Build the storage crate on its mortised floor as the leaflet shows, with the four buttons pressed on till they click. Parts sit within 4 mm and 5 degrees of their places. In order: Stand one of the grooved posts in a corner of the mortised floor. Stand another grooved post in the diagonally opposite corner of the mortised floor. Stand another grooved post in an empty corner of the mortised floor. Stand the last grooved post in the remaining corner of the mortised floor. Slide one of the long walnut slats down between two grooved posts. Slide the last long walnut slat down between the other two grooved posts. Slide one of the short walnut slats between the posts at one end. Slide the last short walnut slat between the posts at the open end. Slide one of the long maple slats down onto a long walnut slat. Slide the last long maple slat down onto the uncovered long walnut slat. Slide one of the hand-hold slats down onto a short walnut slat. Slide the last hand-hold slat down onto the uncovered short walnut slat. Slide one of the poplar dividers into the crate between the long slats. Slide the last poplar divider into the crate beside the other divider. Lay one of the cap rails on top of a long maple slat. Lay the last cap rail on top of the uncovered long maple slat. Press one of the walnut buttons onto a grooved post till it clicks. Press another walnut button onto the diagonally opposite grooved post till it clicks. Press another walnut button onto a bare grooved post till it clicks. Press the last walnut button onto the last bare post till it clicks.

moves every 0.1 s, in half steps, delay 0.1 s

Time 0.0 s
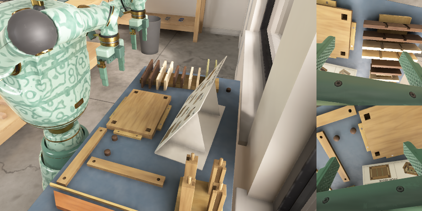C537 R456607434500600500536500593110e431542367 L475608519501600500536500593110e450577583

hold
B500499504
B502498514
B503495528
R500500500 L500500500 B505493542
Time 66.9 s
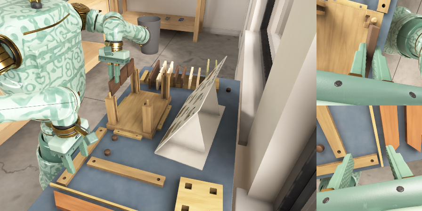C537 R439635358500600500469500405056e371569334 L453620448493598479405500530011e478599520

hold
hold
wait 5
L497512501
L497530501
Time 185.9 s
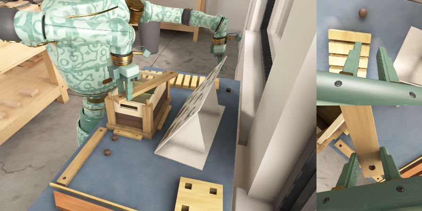C537 R473611415500600499578500437036e405548406 L578634508520598493469499405027e538592578

R575504571501446498500
R555526555501462498500
R533542536499478497500
R513544516499490497500
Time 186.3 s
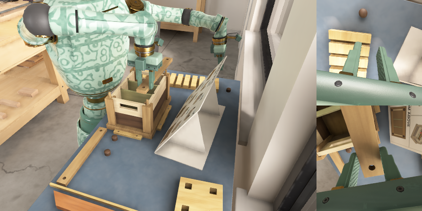C537 R486612427500600500594500465036e417549412 L578634508520598493469499405027e538592578

R501532506
R497514501
hold
R499498502502500501500
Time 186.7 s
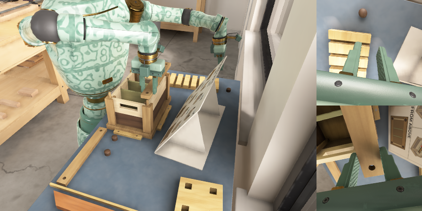C537 R488619429501600499595499470036e419553412 L577634508520598493469499405027e538592578

hold
hold
R497508501
R496518502501502498500
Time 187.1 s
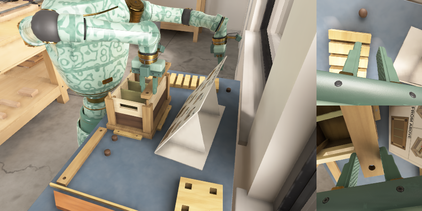C537 R488619429500600499595500470036e419553412 L578634508520598493469499405027e538592578

R496522502
R499518502
R500514500
R500510500
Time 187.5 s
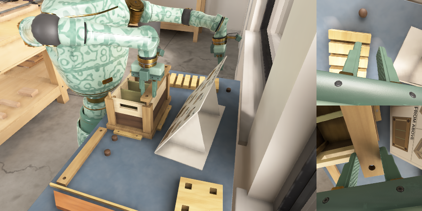C537 R488624429501600500595499469036e419556411 L578634508520598493469499405027e538592578

R497506501
hold
hold
R500498500
